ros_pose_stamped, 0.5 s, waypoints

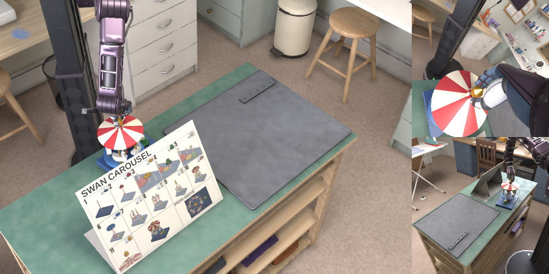R 87 -485 1015, 0 0 -100, 16 99 0, 27, tips 12 19 104, 20 59 105, 5 59 105, -9 34 56, -18 33 50. Base. Camera 237 -1662 2197, 8 67 -74, 99 -11 0
pose: {position: {x: 0.0870, y: -0.4851, z: 1.0147}, orientation: {x: 0.079, y: 0.997, z: 0.001, w: 0.001}}
gripper: {position: 0.0268}
thumb: {thumb_x: 0.0121, thumb_y: 0.0194, thumb_z: 0.1042}
index: {index_x: 0.0204, index_y: 0.0590, index_z: 0.1054}
middle: {middle_x: 0.0052, middle_y: 0.0587, middle_z: 0.1050}
ring: {ring_x: -0.0086, ring_y: 0.0341, ring_z: 0.0555}
little: {little_x: -0.0181, little_y: 0.0329, little_z: 0.0499}
base: {forward: 0.0000, left: 0.0000, turn_left: 0.000}

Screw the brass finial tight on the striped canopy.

pose: {position: {x: 0.0869, y: -0.4845, z: 1.0153}, orientation: {x: -0.304, y: 0.953, z: 0.002, w: -0.001}}
gripper: {position: 0.0258}
thumb: {thumb_x: 0.0122, thumb_y: 0.0194, thumb_z: 0.1042}
middle: {middle_x: 0.0052, middle_y: 0.0582, middle_z: 0.1050}
little: {little_x: -0.0181, little_y: 0.0327, little_z: 0.0502}
base: {forward: -0.0001, left: 0.0001, turn_left: -0.001}
